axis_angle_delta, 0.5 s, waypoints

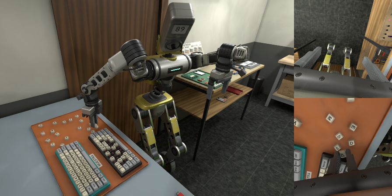R 69 -502 54, 0 0 -100, -62 79 0, 17. L 398 13 243, 0 0 -100, 0 -100 0, 110. Base. Camera 822 -720 619, -71 52 -47, 57 82 4

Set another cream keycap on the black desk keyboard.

right position: 11.0 -0.7 -0.3; rotation: 0.01 -0.01 -1.00 29.5; gripper: 1.1
left position: 0.0 0.0 0.0; rotation: -0.63 0.78 -0.06 0.1
base: 0.0 0.0 0.0
